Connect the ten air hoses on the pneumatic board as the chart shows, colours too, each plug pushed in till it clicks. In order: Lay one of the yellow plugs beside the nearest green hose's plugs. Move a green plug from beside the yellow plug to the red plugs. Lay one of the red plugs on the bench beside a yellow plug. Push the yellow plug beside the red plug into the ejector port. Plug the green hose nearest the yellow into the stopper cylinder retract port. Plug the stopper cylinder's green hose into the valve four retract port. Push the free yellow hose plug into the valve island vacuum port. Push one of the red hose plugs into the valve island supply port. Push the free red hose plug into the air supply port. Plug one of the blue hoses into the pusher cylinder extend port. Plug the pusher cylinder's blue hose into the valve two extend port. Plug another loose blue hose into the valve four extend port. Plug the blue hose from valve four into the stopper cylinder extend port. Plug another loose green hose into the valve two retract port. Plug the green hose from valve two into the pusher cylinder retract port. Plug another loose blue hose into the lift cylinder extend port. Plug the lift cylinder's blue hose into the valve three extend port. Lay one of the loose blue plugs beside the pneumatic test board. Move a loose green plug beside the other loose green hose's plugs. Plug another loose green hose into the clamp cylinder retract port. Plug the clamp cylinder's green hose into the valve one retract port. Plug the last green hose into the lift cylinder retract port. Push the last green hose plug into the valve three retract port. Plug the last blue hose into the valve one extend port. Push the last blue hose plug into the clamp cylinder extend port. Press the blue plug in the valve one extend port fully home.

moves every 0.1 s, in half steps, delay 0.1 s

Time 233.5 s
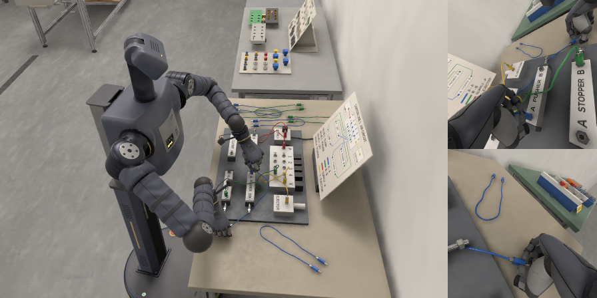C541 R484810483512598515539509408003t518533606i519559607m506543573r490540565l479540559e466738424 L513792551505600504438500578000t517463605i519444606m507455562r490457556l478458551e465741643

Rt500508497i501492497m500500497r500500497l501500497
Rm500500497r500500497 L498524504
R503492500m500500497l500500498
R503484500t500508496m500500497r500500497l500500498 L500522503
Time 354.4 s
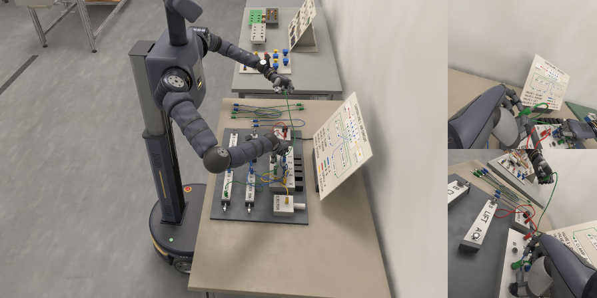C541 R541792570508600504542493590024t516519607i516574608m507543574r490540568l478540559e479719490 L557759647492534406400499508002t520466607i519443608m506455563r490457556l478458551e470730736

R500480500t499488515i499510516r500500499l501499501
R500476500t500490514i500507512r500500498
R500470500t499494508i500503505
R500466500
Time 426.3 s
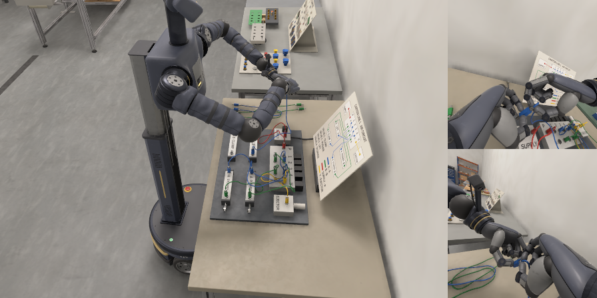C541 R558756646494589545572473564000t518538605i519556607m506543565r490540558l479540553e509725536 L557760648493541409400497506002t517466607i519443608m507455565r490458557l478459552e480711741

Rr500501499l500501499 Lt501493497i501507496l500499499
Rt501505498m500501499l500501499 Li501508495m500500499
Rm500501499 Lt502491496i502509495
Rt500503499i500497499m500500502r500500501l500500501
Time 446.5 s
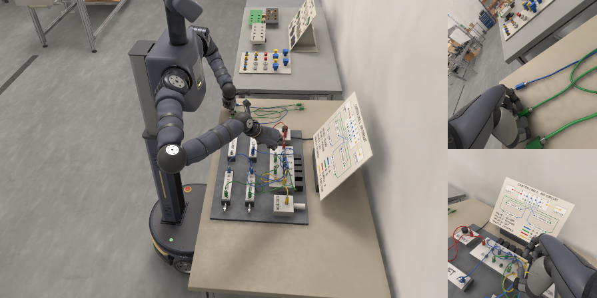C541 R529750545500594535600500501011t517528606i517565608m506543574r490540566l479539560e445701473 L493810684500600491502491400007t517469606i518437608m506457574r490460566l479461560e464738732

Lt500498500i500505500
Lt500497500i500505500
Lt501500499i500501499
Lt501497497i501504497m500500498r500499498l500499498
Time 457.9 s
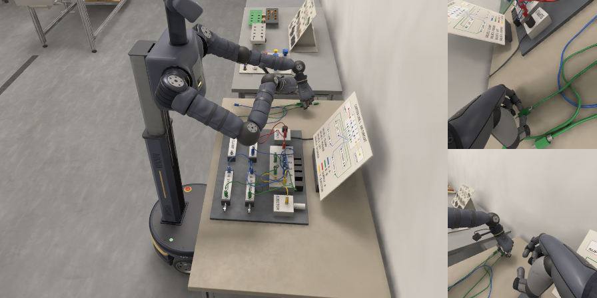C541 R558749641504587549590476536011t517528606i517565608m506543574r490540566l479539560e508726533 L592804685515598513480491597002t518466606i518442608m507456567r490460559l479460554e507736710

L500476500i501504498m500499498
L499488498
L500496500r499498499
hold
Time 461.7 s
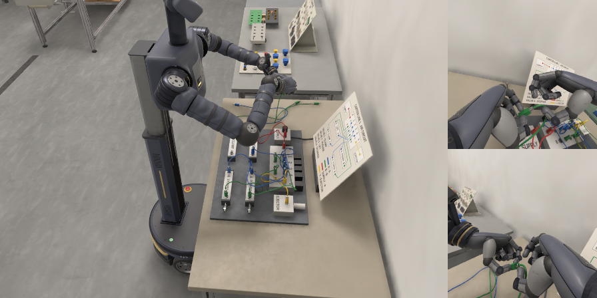C541 R557752644503585553590475536011t517528606i517565608m506543574r490540566l479539560e507728534 L557759647493544410400499508002t518466606i518443608m507456564r490457557l478458552e470730736

R500518510506500501500t500503500i500497500r500500499
R499508506t500501499i500498499
Rt501503499i501496499m500500498r500500498l500500498
R500500500t500499500i500499500m500501500r500500501l501500500
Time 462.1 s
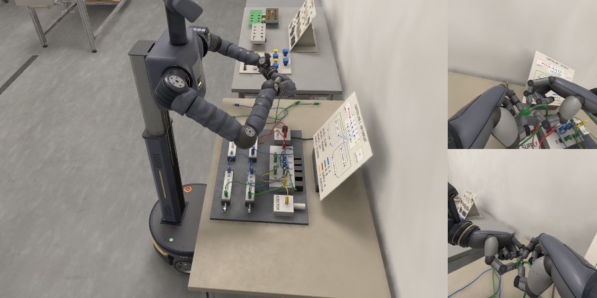C541 R557755646502583556590474535006t517532606i518562607m506543574r490540565l479539560e505732535 L557759647493543410400499508002t518466606i518443608m507456564r490457557l478458552e470730736

Rt500501500i500497500m500500499r500500499l500500499
Rt500501501i500501501m500500501r500500501l500500501
Rt500502499i500498499
Rt500502501i500499501r500500501
Rt500501500i500498500
Rt501504499i501496499m500500498r500500498l501500498
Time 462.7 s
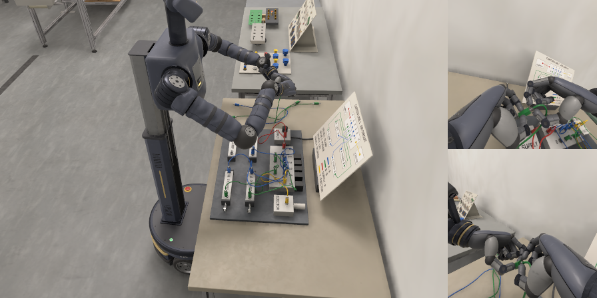C541 R557755646502583556590474535002t517534606i518559608m507543574r490540566l478539559e505732535 L557759647493544410400499508002t518466606i518443608m507456564r490457557l478458552e470730736

R498502501t500500499i500499500m500500501r500500501l501500500
R500504503t500501500i500501500r500500501
R501504504t500498501i500496501l500500501
hold
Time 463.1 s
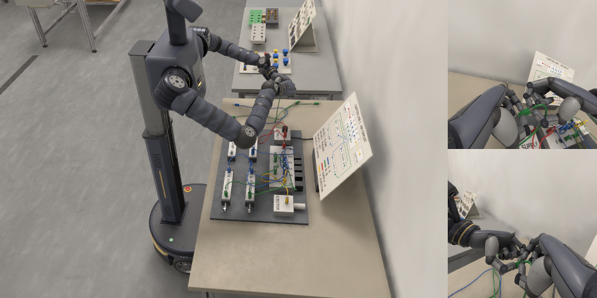C541 R557755646502583556590474535001t518535606i518558608m507543574r490540566l479539559e505733536 L557759647493544410400499508002t518466606i518443608m507456564r490457557l478458552e470730736

Ri500498500
Rt500503499i500499498m500500499r500500499
Rt500506498i501496496m500500497r500500497l500500498
Rt501508497i502494496l501500497
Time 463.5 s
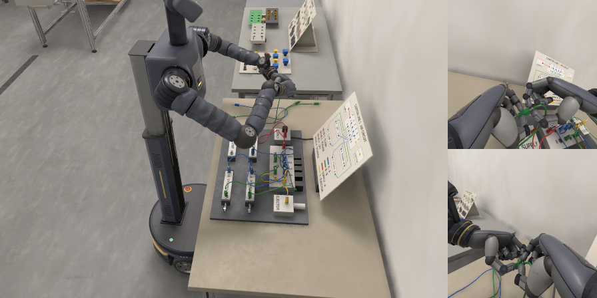C541 R557755647502583556590474535001t518534606i518557608m507543574r490540566l479539559e505733536 L557759647493543410400499508002t518466606i518443608m507456564r490457557l478458552e470730736

Ri501494496m500500497r500500497
Ri501493496m500500497r500500497l501501497
Rm500500497r500500497
Rm500500497r500500497l500500498
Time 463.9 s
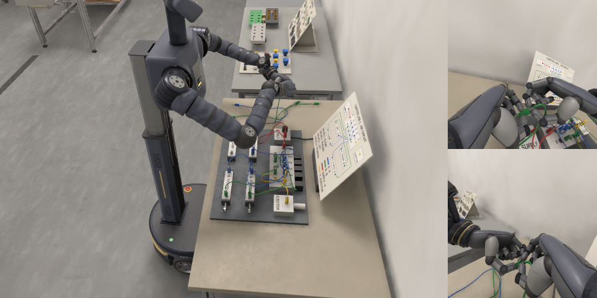C541 R557755647502583556590474535000t518536605i518557608m507543570r490540562l479539556e505733536 L557759647493543410400499508002t518466606i518443608m507456564r490457557l478458552e470730736

Rm500500497r500500497l500500498
hold
Rm500500497r500501498l500501498 Lt500499500i501502499
Lt501500500i500501500
Lt500502500i500498500
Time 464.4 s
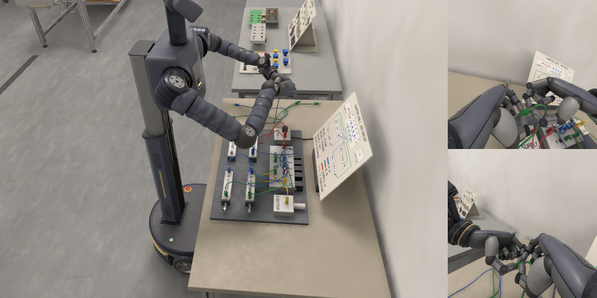C541 R557755647502583556590474535000t518536605i518557608m507543566r491541558l479540553e505733536 L557759647493543410400499508002t518466606i519442608m507456564r490457557l478458552e470730736

Rm500501498r499501499l500501499 Lt500503500i499497500
Lt500505501i499495500
Lt499505501i499493500m500501502r500500502l500501501
R499500498m500501499r500501499 Lt499503500m500501506r500502504l500502503
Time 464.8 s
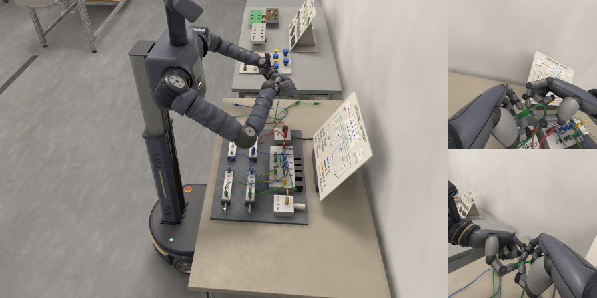C541 R557756647502583556590474535000t518536605i518557608m507544564r490541557l478541552e505733536 L557759647493543410400499508007t518470607i518439608m507456564r490457557l478458552e470730736

Re503496498 Lt500500499m500500506r500500504l500501502
L500496507t500500499m500500506r500502505l501501505
L500490520m500500504r500501504
R500500500 L503480543m500500503r500502503l500501504
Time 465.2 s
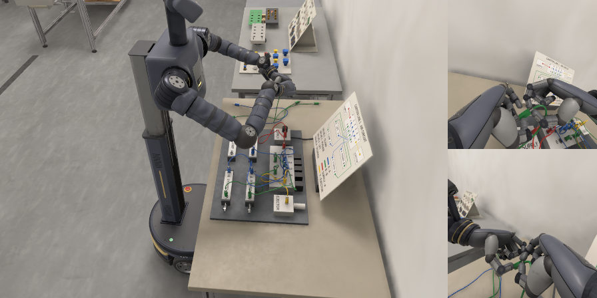C541 R557756646502583556590474535000t518536605i518557608m507545563r490542556l478542551e505732536 L557758648493544410400499508012t517472606i517434608m507457572r490459563l479460556e470730736

L506470568502502499500r500500502l500500502
R490500497 L518480579512510499500
R476502491 L533510576529524495500r500500501
R455506481 L545532566540536493500l500500501
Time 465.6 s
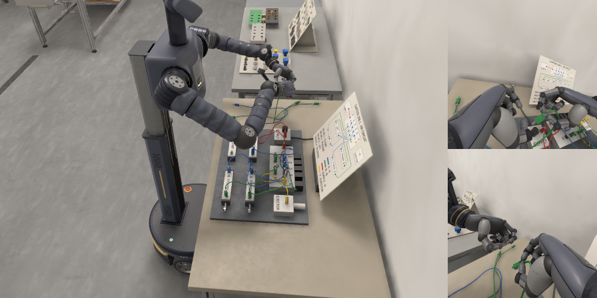C541 R556756646502583556590474535000t518536605i518557608m507545563r490542556l478541551e505733535 L560755663488549414401499513012t517472606i517434608m507456574r490459566l479461559e467727738

R434510470 L548542556543540490500
R423510465e462526456 L544546552543538485500
R420510468e463522458 L540546550544538482500
R432508474 L542546551541538479500
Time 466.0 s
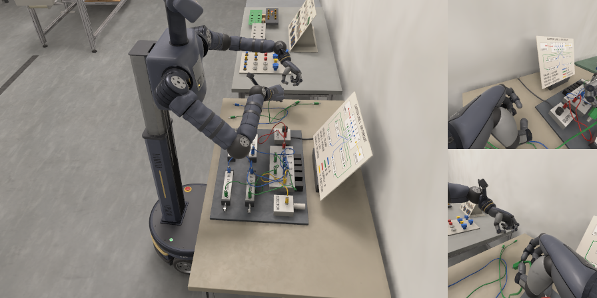C541 R542757640503583556590474535000t518536605i518557608m507545563r490542556l478541551e498738528 L569765676473575440409500541012t517472606i517434608m507456574r490460566l478461560e481728734

R451508482 L542548551539538475500
R472504489 L542550551538538474500
L542550551537538472500
L539552551533538467500
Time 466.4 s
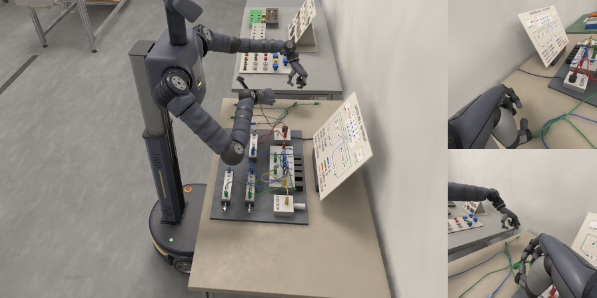C541 R532759636502583556590474535000t518536605i518557608m507545563r490542556l478541551e492742523 L578777689475593472424500565012t517472606i517434608m507456574r490460566l478461560e494729727

L537556552531538464500
L531566547526532468500
L525576536521526474500
L517576525514518482500
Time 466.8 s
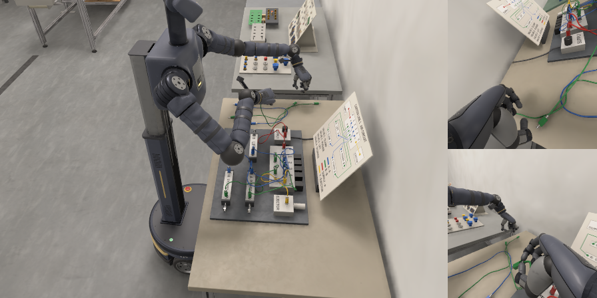C541 R532759636502583556590474535000t518536605i518557608m507545563r490542556l478541551e492742523 L586790700494600495443500582012t517472606i517434608m507456574r490460566l478461560e501731721

L508560511
R499500498 L502538503502502496500
L500516500
hold
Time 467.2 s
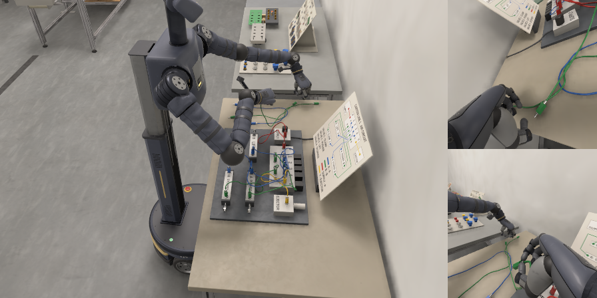C541 R532759636502583556590474535000t518536605i518557608m507545563r490542556l478541551e492742523 L589802703500600500449500586012t517472606i517434608m507456574r490460566l478461560e504735715

hold
hold
hold
hold
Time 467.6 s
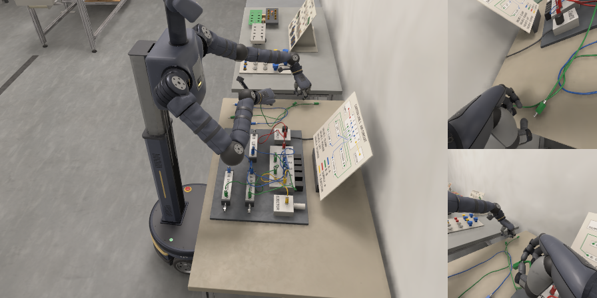C541 R532759636502583556590474535000t518536605i518557608m507545563r490542556l478541551e492742522 L589802703500600500448500586012t517472606i517434608m507456574r490460566l478461560e504735715

hold
hold
L497502500500494503500t500499501
L496506501496486505500
L491508502493476510500t500499500
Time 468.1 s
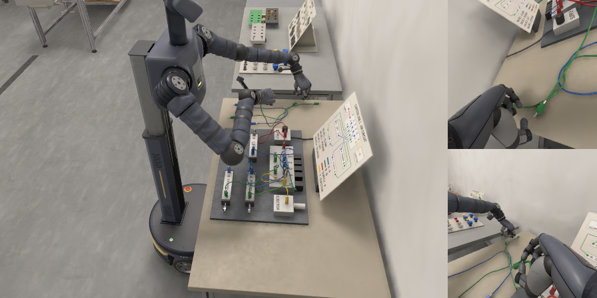C541 R532759636502583556590474535000t518536605i518557608m507545563r490542556l478541551e492742522 L588802703499600500447500585012t517472606i517434608m507456574r490460566l478461560e503735715

L488510501491470512500
L488516501491468512500
L488520501490468510500
L491522502490476507500
